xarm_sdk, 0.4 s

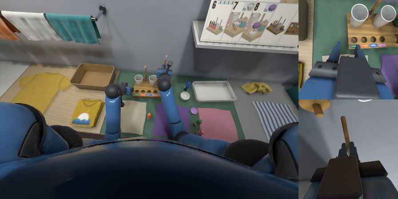R 643 -64 203, 95 -3 -32, 5 100 5, 12. L 484 178 135, 61 -10 -79, -17 -99 0, 45. Base. Camera 95 5 725, 47 3 -88, 7 -100 0
right.set_servo_cartesian([642.6, -63.9, 202.6, 170.4, 71.3, 167.9])
right.set_gripper_position(112)
left.set_servo_cartesian([483.6, 177.6, 134.8, -179.9, -38.2, -9.8])
left.set_gripper_position(407)
base.move(0.0, 0.0, 0.0)

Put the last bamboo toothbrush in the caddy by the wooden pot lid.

right.set_servo_cartesian([636.9, -60.6, 187.4, 181.9, 74.7, 182.2])
right.set_gripper_position(82)
left.set_servo_cartesian([483.7, 177.5, 134.8, -179.9, -38.2, -9.8])
left.set_gripper_position(412)
base.move(-0.1, -0.1, 0.0)
